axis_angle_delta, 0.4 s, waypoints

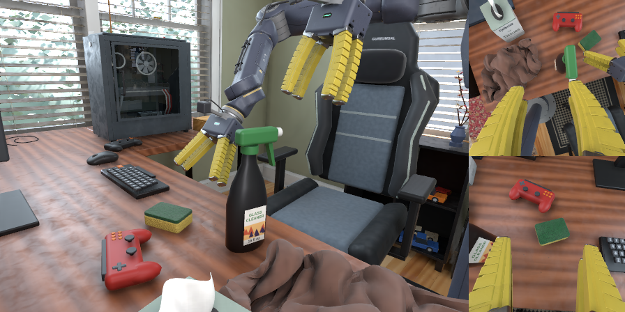R 612 -305 109, 58 28 -77, 44 -90 0, 110. L 445 -111 310, 33 9 -94, 24 -97 0, 75. Camera 729 346 355, -29 -91 -29, -95 30 3

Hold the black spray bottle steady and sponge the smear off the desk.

done
